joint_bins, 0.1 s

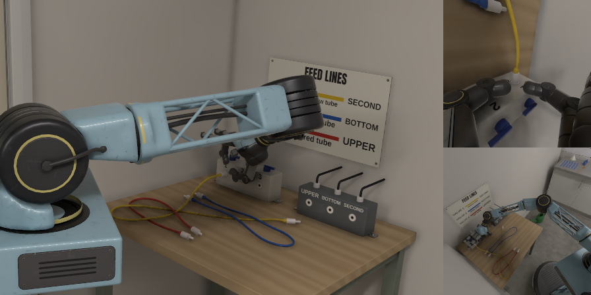R joints -7 83 68 67 -29 46 -73, 658 682 79, -30 66 -69, -34 60 72, 17, tips 0 -21 157, 30 120 161, 0 19 160, -30 120 161. Torso joints 594. Base. Camera 12 -928 629, 35 90 -27, 94 -34 6

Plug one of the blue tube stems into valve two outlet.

128 127 128 130 127 127 126 29 128 128 128 128 128 128 128 128 128 128 128 128 128 128 128 128
